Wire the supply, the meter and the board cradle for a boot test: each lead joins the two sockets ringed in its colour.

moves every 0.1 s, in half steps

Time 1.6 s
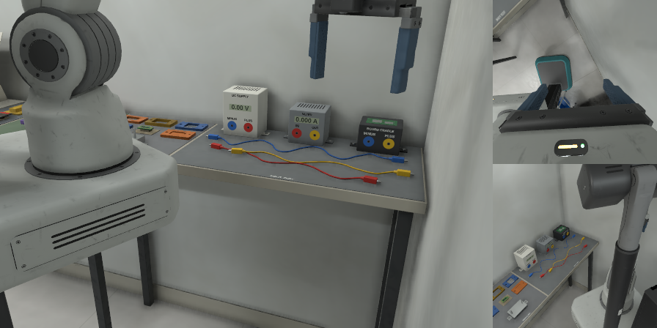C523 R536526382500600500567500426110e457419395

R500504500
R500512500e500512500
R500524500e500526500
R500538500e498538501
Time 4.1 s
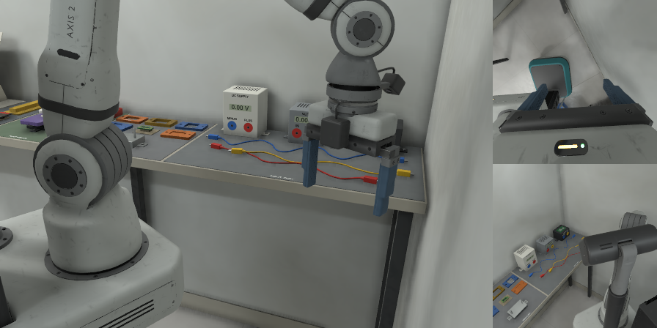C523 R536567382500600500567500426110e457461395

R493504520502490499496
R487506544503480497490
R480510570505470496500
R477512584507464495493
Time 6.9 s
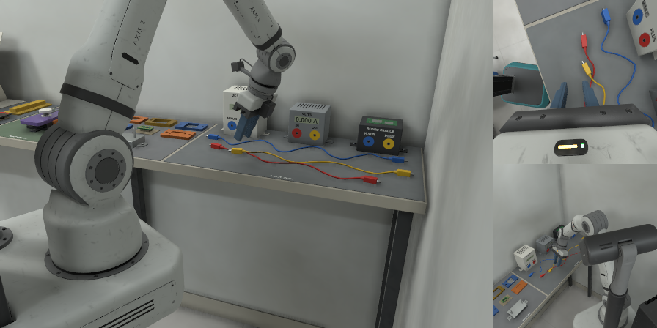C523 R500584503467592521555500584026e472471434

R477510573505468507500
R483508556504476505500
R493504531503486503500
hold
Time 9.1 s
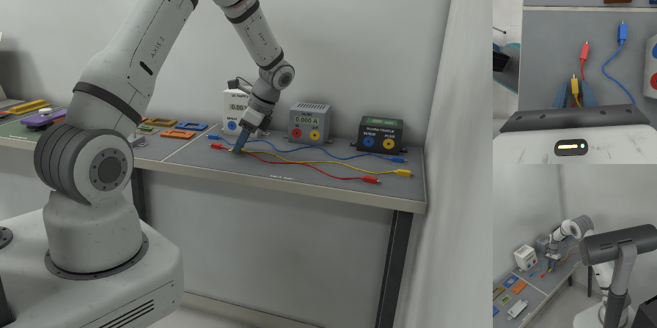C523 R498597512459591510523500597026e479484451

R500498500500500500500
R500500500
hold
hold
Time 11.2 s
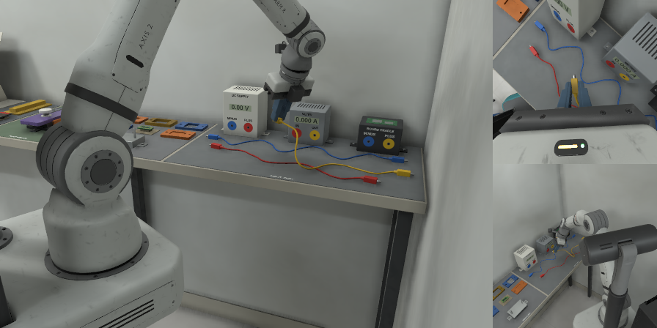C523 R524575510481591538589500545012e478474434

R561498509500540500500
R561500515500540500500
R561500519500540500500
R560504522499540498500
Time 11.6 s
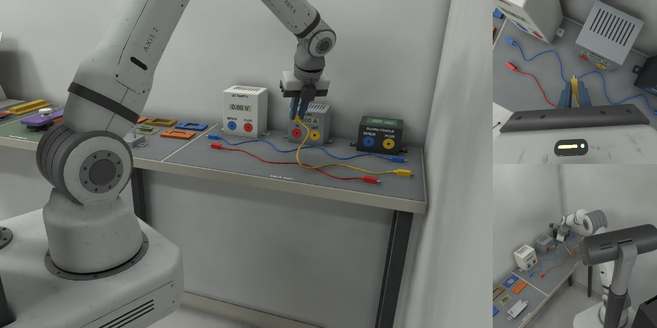C523 R538575514493591542599501515012e481476435

R555508521500540500500
R544512519500536500500
R532518516500534500500
R518522512499530498500
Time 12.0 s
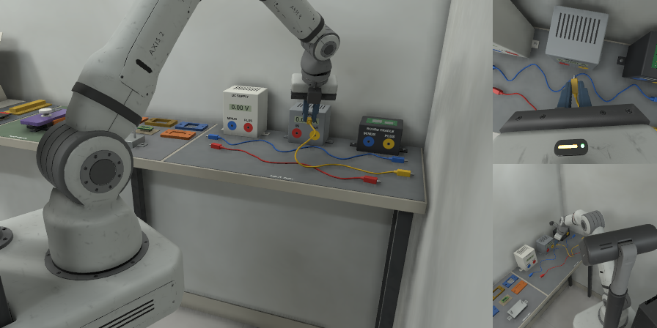C523 R547578517504591542599501489012e484479438

R512522508499528498500
R509524507500526500500
R508524505500526500500
R507522506500522500500
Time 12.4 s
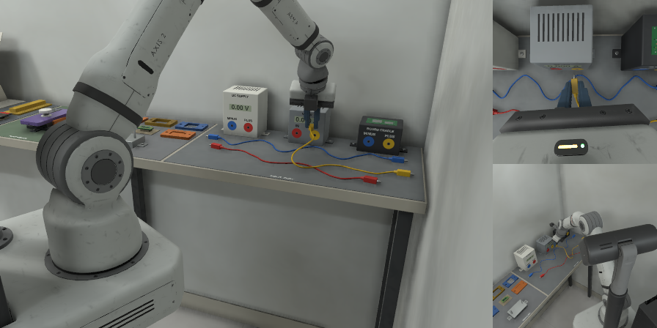C523 R549582519511591541596500473012e485480441

R506518504500518500500
R505510502500512500500
hold
hold
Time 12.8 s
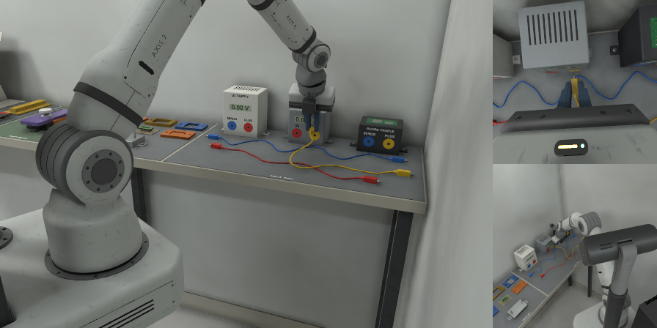C523 R550584520515591539593500464012e485481442

hold
R500500500
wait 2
R501512502
R503522503
R504530505
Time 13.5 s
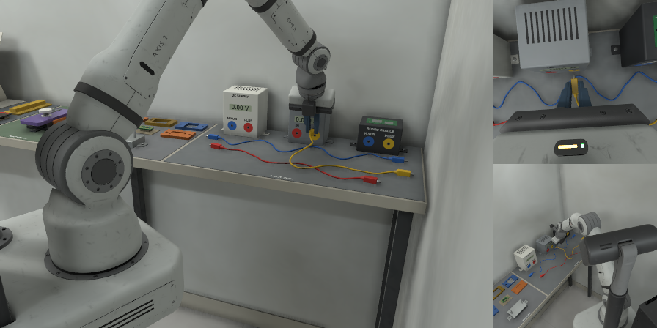C523 R550586520515591539593500464012e486482443

R504526505
R502518506
R503508507
R504500509
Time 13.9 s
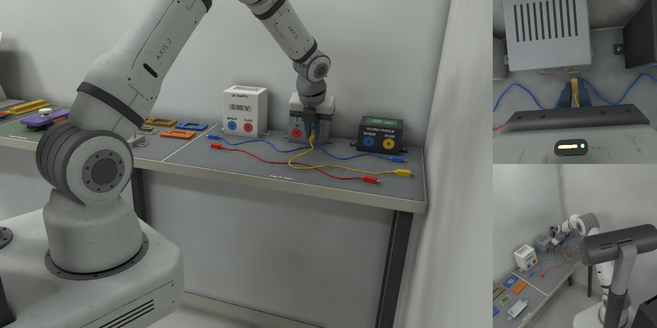C523 R550591521515591539593500464012e487484445

R505500513
R506500515
R506500517
R509500524
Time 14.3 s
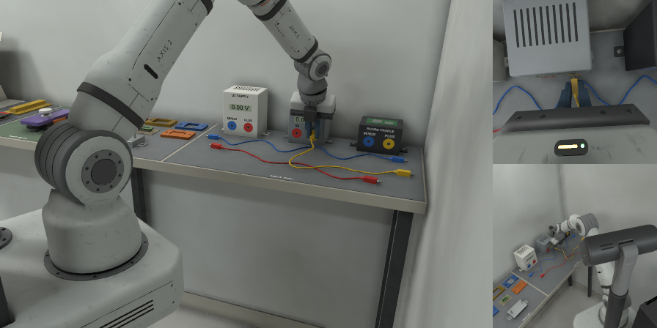C523 R551590522514591538593501464012e488486446

R509502524
R509502524503500497500
hold
hold
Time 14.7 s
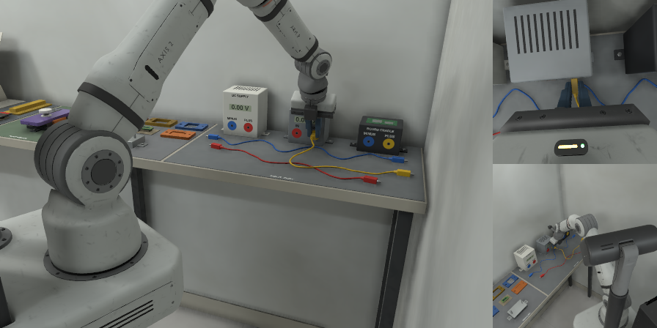C523 R552590524514592538593500464012e488487447

R502502506
R499502498
R497502497
hold
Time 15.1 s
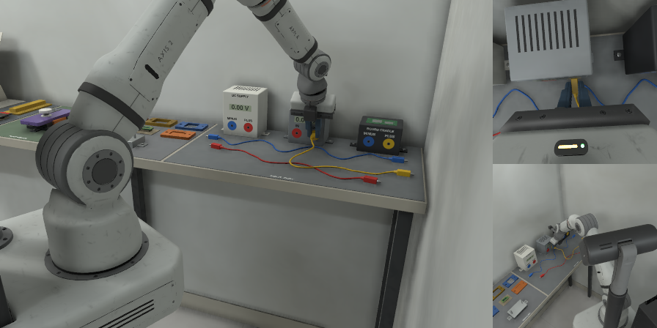C523 R552590524515590540593500464012e488486447

hold
R499500496498500501514
hold
hold
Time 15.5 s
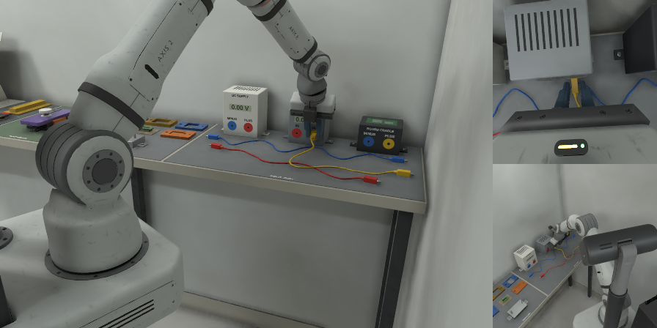C523 R552591524515591539593500464023e488486447

hold
hold
R498488494500508500500
R496474491500516500500
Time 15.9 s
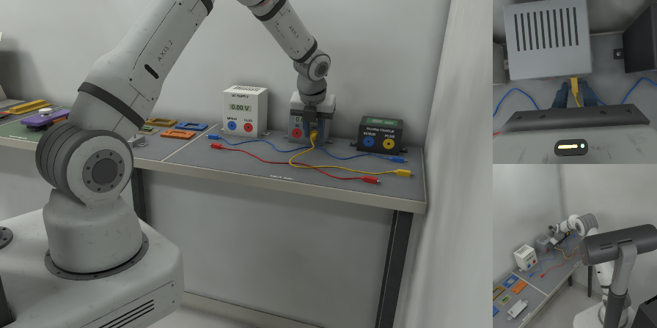C523 R552590523516591539593500462026e487485446

R493462488502524499500
R494460485500528500500
R500462477500530500500
R507464467500532500500
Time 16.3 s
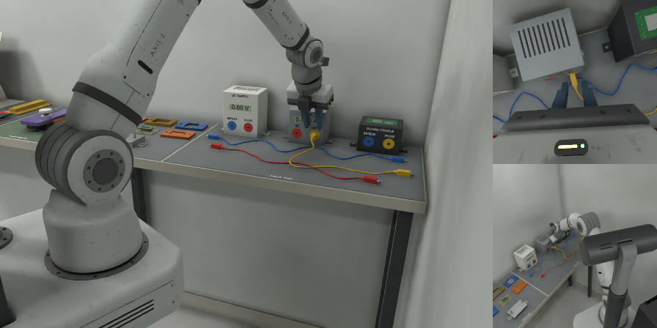C523 R551582520523591536584500446026e482480443

R515472456500536500500
R521480445500538500500
R526484441500538500500
R528486438500538500500
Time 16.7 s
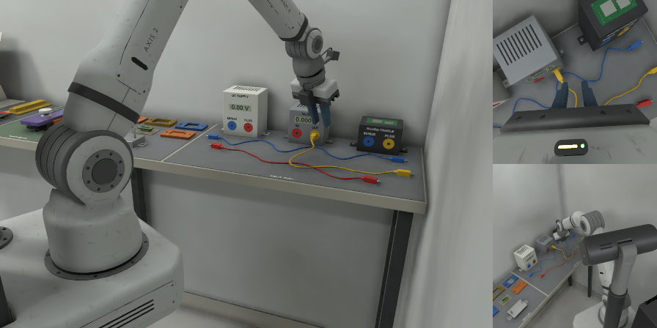C523 R555578510531590529568500426026e480476438

R528488440498540501500
R528492438498540501500
R526496441500540500500
R526500441500540500500
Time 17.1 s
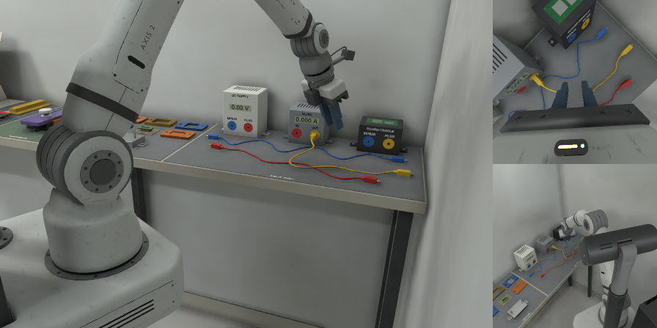C523 R560576498538591519545500411026e479474434

R526506441500540500500
R526512441498540501500
R526514439499540498500
R526516441499540498500
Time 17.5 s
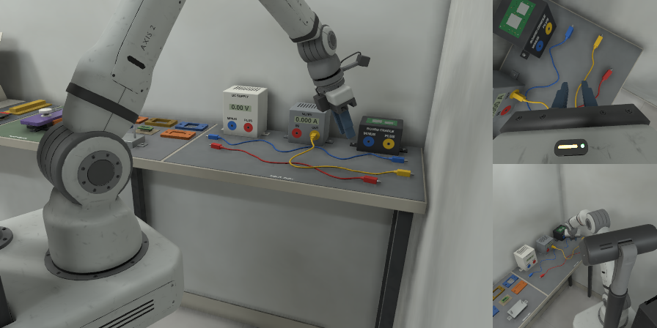C523 R565577487541591509522500402026e481474432

R526518441500538500500
R526520441500538500500
R525522441500540500500
R523524444498540501500
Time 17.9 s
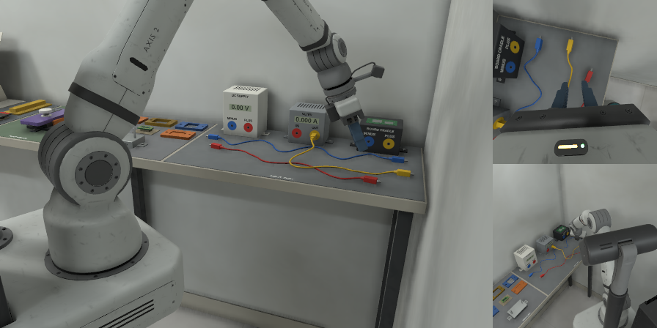C523 R570581475542591498495500400026e485476431

R521522453498532501500
R517514466500524500500
R507506480
hold
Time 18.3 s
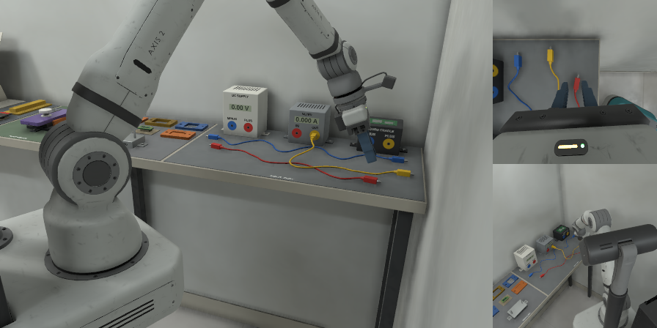C523 R575585466540591489473500404026e488478431

R500500500
hold
R500500500
hold
R500500500500502500500
hold
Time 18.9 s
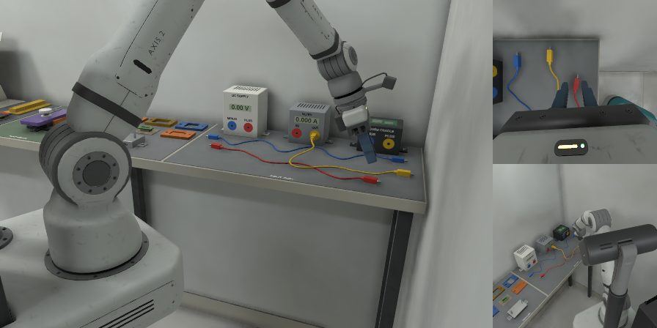C523 R575585466540591489473500404026e488478431

hold
hold
R499506498500508500500
R499514498499516498500
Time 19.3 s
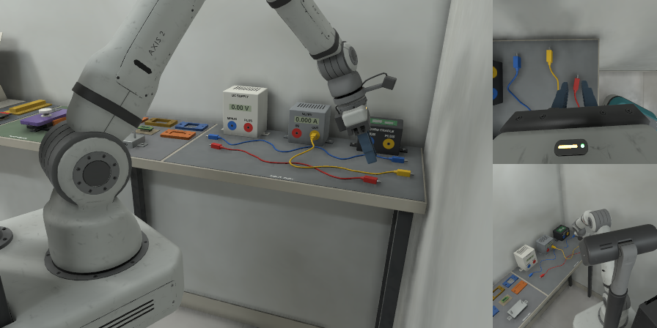C523 R575586466540591488471500404026e489478431

R501522497499524498500
R501526497500528500500
R501532497500526500500
R501536497500522500500
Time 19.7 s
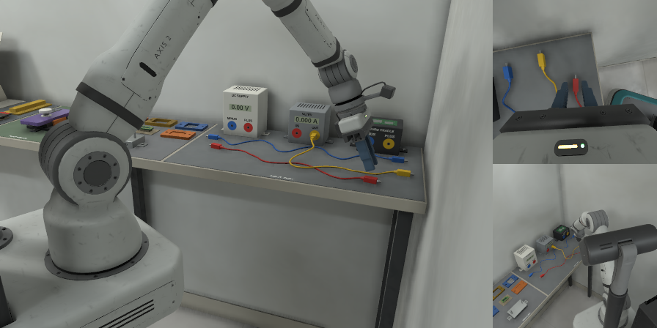C523 R575591465538591481454500411026e492482435

R499538498
R500534500
R500520500500500500500
R500508500
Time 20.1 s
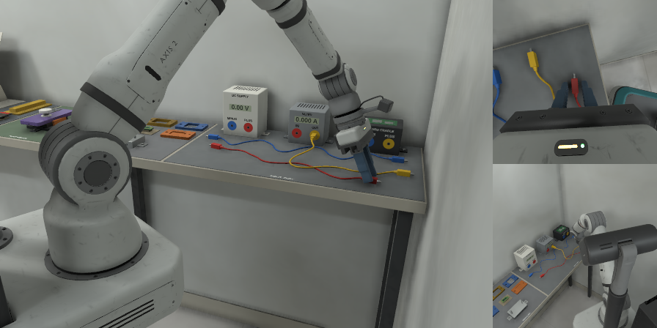C523 R575597465537591479450500414026e495485437

hold
R500500500500500500474
hold
hold
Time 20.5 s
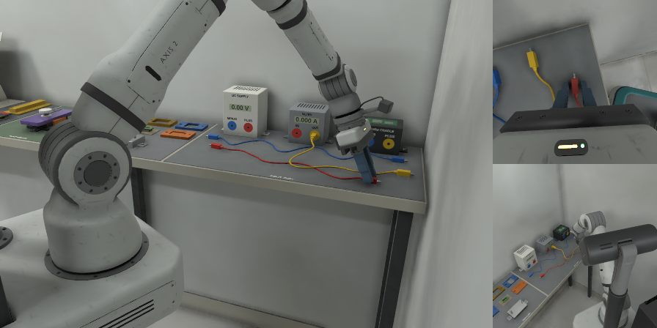C523 R575598465537591479450500414019e495485437

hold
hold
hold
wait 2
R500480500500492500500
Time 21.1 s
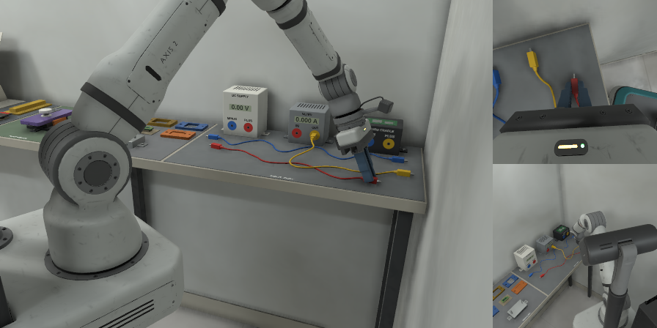C523 R575598465537591479450500414012e495485437

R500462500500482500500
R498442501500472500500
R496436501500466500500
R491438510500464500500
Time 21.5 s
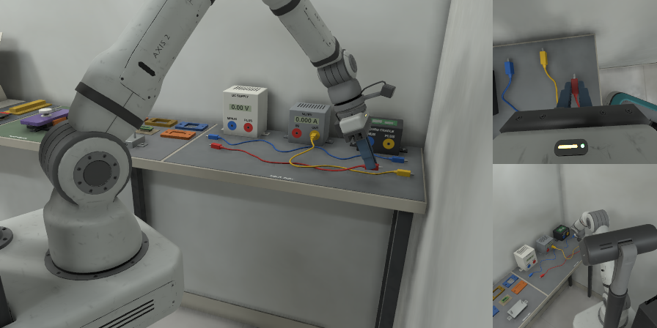C523 R575588466540591485465500406013e490479433

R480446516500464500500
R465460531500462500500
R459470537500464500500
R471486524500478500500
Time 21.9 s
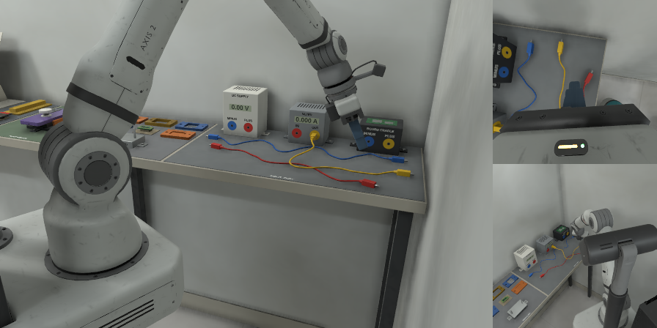C523 R570580470542590495488500401000e482473429

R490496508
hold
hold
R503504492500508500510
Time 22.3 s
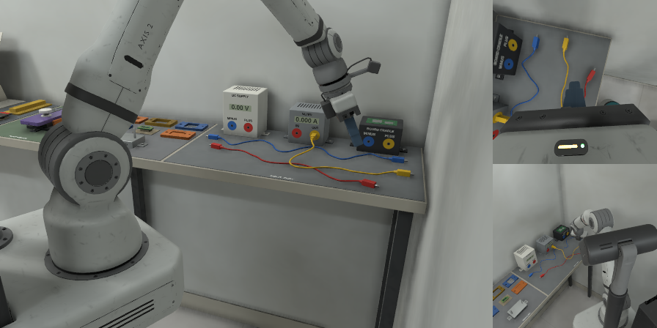C523 R567579472543590498494500400000e481473428

R506510483500516500513
R511516472500524500500
R514520465500530500519
R517522461500534500500
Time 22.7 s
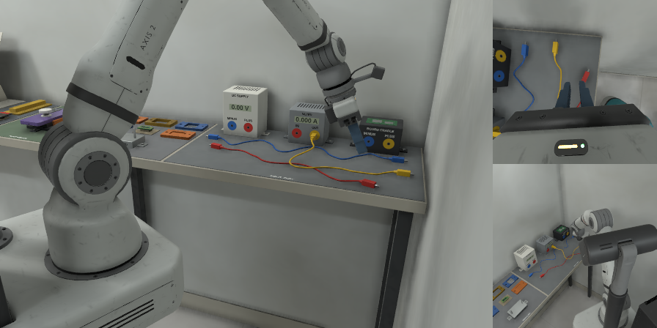C523 R569581467542590491479500402021e483474429

R516522464500536500505
R513516472500530500500
R508512477500520500500
R504506488500510500500
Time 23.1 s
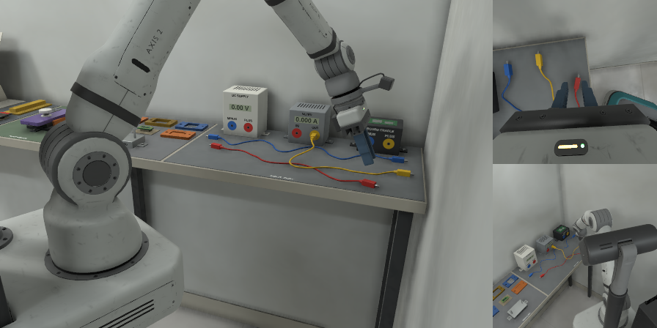C523 R572585461539591483460500409026e487477430

hold
R500500500
hold
hold
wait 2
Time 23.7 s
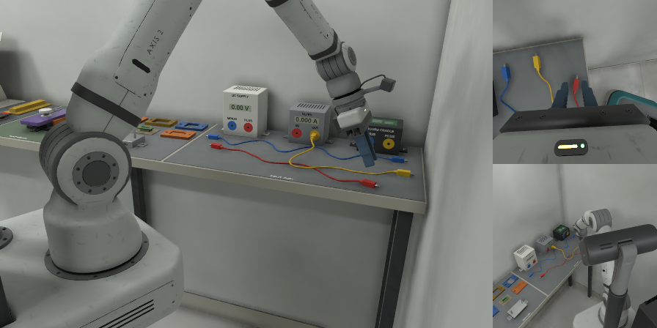C523 R572585460539591482458500409026e487477430

R500506500500508500500
R499514498500516500500
R500522500500524500500
R500524500500526500500
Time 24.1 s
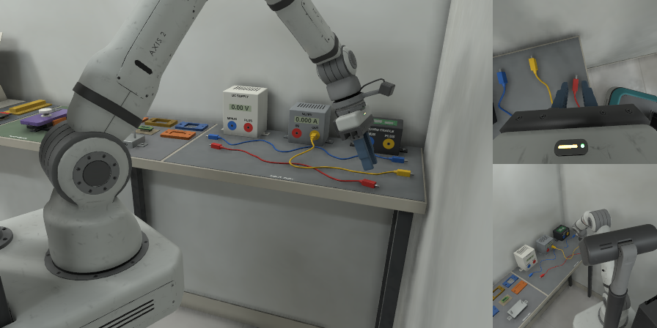C523 R572588460537591479449500414026e489479432

R500532500500524500500
R499538498500520500500
R499538498500512500500
R500532500
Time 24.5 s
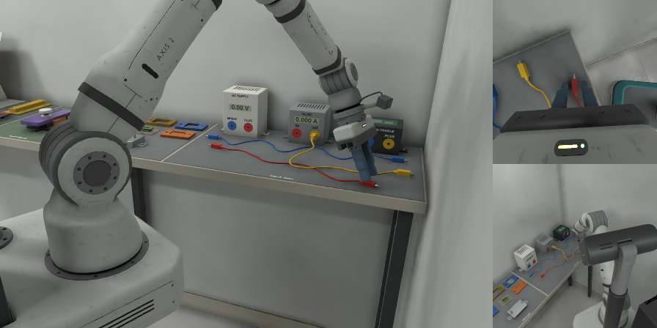C523 R572594460533591474438500421026e493483435

R500520500
R500508500
R500500500500500500500
R500498500500500500474
